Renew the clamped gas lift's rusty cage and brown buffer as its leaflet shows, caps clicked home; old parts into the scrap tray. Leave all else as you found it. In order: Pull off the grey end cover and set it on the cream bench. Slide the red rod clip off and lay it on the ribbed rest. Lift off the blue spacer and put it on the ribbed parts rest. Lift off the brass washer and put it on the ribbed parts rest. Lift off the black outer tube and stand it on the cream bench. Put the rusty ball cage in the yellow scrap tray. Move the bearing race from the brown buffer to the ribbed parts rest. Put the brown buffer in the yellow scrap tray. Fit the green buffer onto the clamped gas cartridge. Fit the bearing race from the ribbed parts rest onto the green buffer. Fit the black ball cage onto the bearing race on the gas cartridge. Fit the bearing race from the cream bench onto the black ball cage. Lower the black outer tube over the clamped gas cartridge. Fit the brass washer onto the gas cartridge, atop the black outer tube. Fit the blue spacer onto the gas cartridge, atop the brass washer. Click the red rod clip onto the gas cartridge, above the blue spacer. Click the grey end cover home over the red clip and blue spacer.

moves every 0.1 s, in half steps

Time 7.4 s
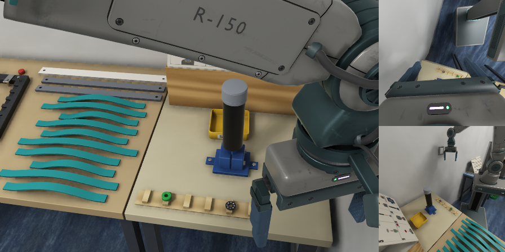C543 R530597315499600500403499476110e450507297

hold
B505500500
B518500500
B534500500
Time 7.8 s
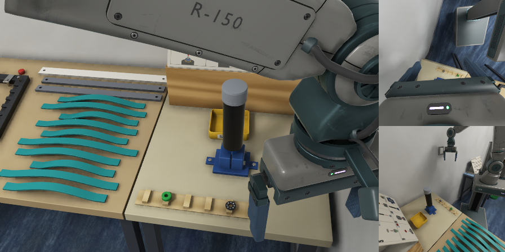C543 R529597318499600501403500476110e450507299

B545500500
B545500501
B534500501
B517500500
